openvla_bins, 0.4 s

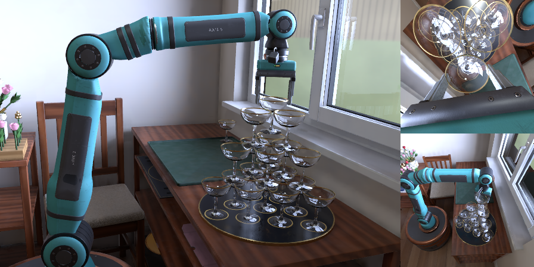R 225 -102 1182, -3 97 25, -100 -5 6, 86. Base. Camera 1295, 3 -97 -25

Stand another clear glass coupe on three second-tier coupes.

128 144 132 128 128 128 192 128 128 128
